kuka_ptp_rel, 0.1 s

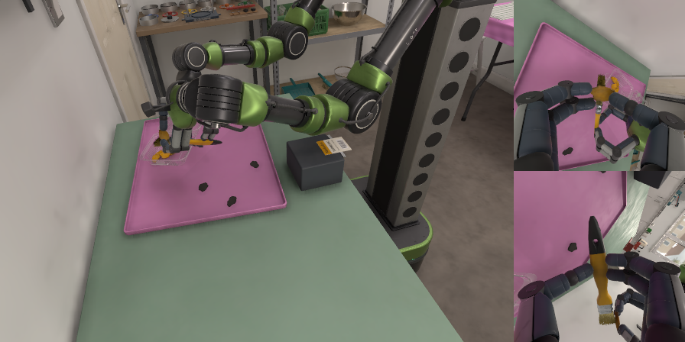R joints -23 40 63 18 -77 -100, 656 192 935, -16 85 -50, -63 31 72, 15, tips 0 -16 129, 12 16 130, -12 16 130. L joints 18 35 84 70 -88 98, 741 252 1014, 49 -37 -79, 15 -85 50, 19, tips 0 21 129, 12 -18 130, -12 -12 131. Torso joints 574. Base. Camera 663 900 1411, -14 -75 -64, -97 25 -7

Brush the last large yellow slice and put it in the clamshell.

R: PTP_REL {A1 -0.09, A2 -0.80, A3 0.91, A4 -0.05, A5 -0.08, A6 0.12}
R: GRIP(0.1)
L: GRIP(3.9)
